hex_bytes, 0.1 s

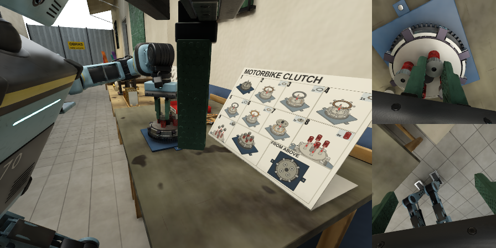R -4 54 60, 0 100 0, -14 0 -99, 110. L -82 207 610, 0 100 0, -97 0 23, 22. Base. Camera 307, 0 36 93, 100 -1 0

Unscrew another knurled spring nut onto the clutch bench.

8008008008008008000008008047FF7F57F5556E84800800800
